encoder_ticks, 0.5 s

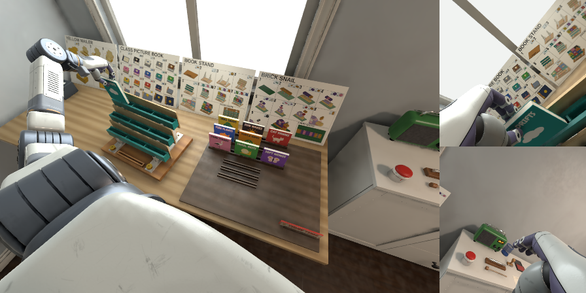R joints -29 65 30 130 36 -42 38, 502 -405 379, 53 0 -85, 85 0 53, 96, tips 15 -12 123, 21 106 124, 4 106 125, -13 107 122, -28 104 102. L joints -7 62 53 61 69 -69 -49, 375 821 324, 16 19 -97, -97 -12 -19, 7, tips 15 -36 124, 24 -58 125, 6 -58 125, -10 -43 56, -22 -42 51. Torso joints 809. Base. Head 37 52. Camera 110 45 753, 49 36 -79, 60 -80 0
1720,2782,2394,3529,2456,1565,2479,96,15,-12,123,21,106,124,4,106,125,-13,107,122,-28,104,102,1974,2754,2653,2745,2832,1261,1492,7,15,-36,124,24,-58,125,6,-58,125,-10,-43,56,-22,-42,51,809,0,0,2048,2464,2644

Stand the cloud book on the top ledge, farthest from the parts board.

1720,2782,2394,3529,2456,1565,2479,96,15,-12,123,21,106,124,4,106,125,-13,107,122,-28,104,102,1988,2761,2630,2731,2834,1267,1495,0,17,-53,118,22,-49,122,5,-50,121,-11,-42,56,-22,-42,51,809,0,0,2048,2463,2644
